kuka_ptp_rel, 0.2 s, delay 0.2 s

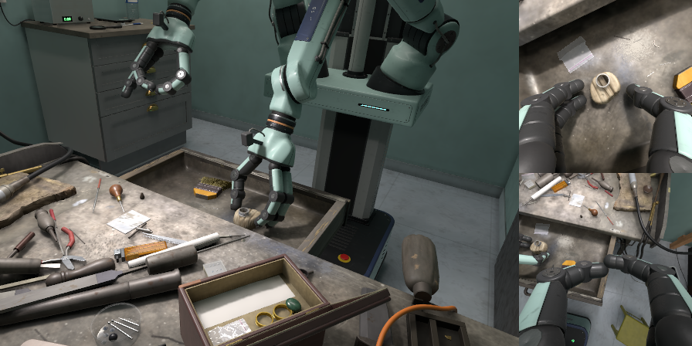R joints -22 31 -32 111 41 10 29, 698 -250 222, 56 11 -82, 18 -98 -1, 33, tips 0 -7 158, 15 6 159, -15 90 178. L joints -32 65 -27 92 5 8 81, 732 40 29, 43 -6 -90, -31 -95 -8, 71, tips 0 47 177, 15 -46 178, -15 -46 178. Torso joints 462. Camera 1310 371 453, -78 -43 -45, -51 86 6

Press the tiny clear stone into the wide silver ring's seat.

R: GRIP(32.1)
L: PTP_REL {A1 0.07, A2 0.14, A3 0.05, A4 -0.06, A5 0.04, A6 -0.11, A7 0.03}
L: GRIP(63.0)
L: SET_thumb({thumb_x 0.0, thumb_y -5.0, thumb_z 0.0})
L: SET_index({index_x 0.0, index_y 5.2, index_z 0.0})
L: SET_middle({middle_x 0.0, middle_y 4.3, middle_z 0.3})
